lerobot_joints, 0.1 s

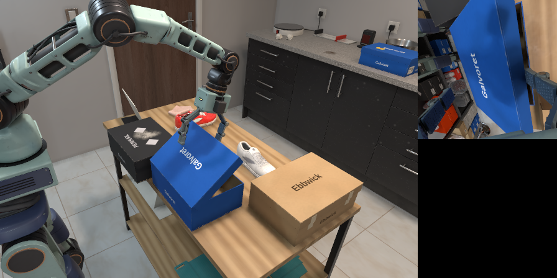R joints 31 53 30 74 -27 80 -89, 529 -148 213, -33 -2 -95, 94 2 -33, 138. Torso joints 453. Base. Camera 79 -855 762, 48 70 -53, 83 -56 2
{"j1.pos": 31.0, "j2.pos": 52.7, "j3.pos": 30.1, "j4.pos": 73.5, "j5.pos": -27.3, "j6.pos": 79.8, "j7.pos": -88.7, "grip.pos": 100, "t1.pos": 452.7, "forward.pos": 0.0, "left.pos": 0.0, "turn_left.pos": 0.0}

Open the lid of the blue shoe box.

{"j1.pos": 37.0, "j2.pos": 43.2, "j3.pos": 32.0, "j4.pos": 84.0, "j5.pos": -25.0, "j6.pos": 76.4, "j7.pos": -90.4, "grip.pos": 100, "t1.pos": 452.7, "forward.pos": 0.0, "left.pos": -0.1, "turn_left.pos": 0.0}
